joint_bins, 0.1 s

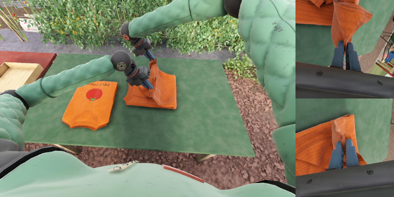R joints 98 0 -122 79 92 -95 -109, 797 83 194, 5 -60 -80, 7 -80 60, 7. L joints 40 48 -56 130 72 -69 72, 568 65 195, 5 -60 -80, 7 -80 60, 6. Torso joints 795. Base. Head 8 56. Camera 136 15 741, 55 8 -83, 14 -99 0

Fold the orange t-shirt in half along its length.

126 124 127 123 128 127 128 13 124 133 129 127 130 133 122 14 127 128 128 128 128 128
